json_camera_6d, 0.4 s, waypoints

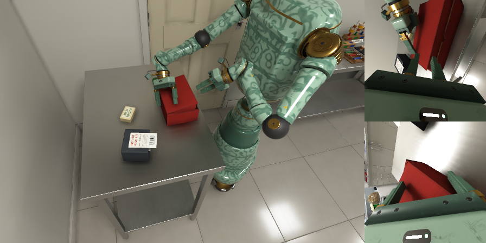R -77 -93 1027, 12 99 9, -75 3 66, 108. L 89 -155 982, -81 34 47, 57 35 74, 30. Base. Camera 809, 7 -64 -77
{"right": {"position": [-0.077, -0.093, 1.027], "rotation": [-0.649, 0.148, -0.746, -0.751, 0.029, 0.659], "gripper": 0.108}, "left": {"position": [0.089, -0.155, 0.982], "rotation": [-0.089, -0.871, 0.484, 0.575, 0.352, 0.739], "gripper": 0.030}, "base": [0.000, 0.000, 0.000]}

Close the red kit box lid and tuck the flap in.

{"right": {"position": [-0.078, -0.086, 1.035], "rotation": [-0.644, 0.152, -0.750, -0.757, 0.020, 0.653], "gripper": 0.108}, "left": {"position": [0.034, -0.080, 0.899], "rotation": [-0.044, -0.839, 0.543, 0.384, 0.487, 0.784], "gripper": 0.030}, "base": [0.000, 0.000, 0.000]}
